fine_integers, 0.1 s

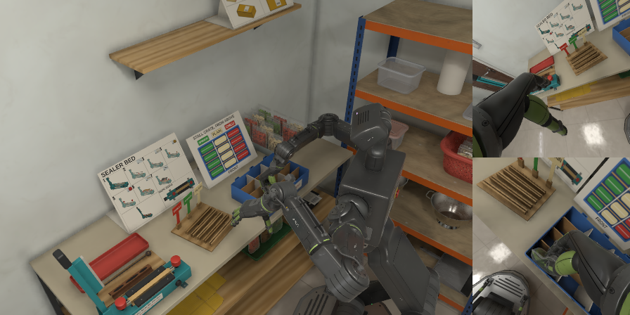R 438 -55 100, -31 19 -93, 95 6 -30, 1, tips 15 38 125, 21 54 125, 4 54 124, -10 40 66, -21 39 59. L 308 360 344, 0 0 -100, -100 0 0, 96, tips 15 12 123, 21 -106 124, 4 -106 125, -13 -107 122, -28 -104 102. Base. Camera -142 1234 1361, 40 -69 -60, -88 -48 -4
43806,-5510,10032,-19341,-19958,1118,131,1475,3776,12491,2073,5389,12463,356,5425,12389,-976,3995,6602,-2118,3936,5914,30826,36039,34404,22198,-22198,14,9600,1502,1196,12309,2111,-10566,12424,399,-10620,12530,-1256,-10691,12154,-2816,-10437,10222,0,0,0

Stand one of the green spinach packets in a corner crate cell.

43802,-5504,9999,-19339,-19953,1118,806,1475,3176,12492,2373,6189,12563,556,6125,12589,-983,4044,6553,-2144,3980,5888,30856,36012,34402,22209,-22209,6,9600,1500,1196,12309,2112,-10564,12424,399,-10618,12530,-1257,-10692,12154,-2816,-10435,10223,7,7,1
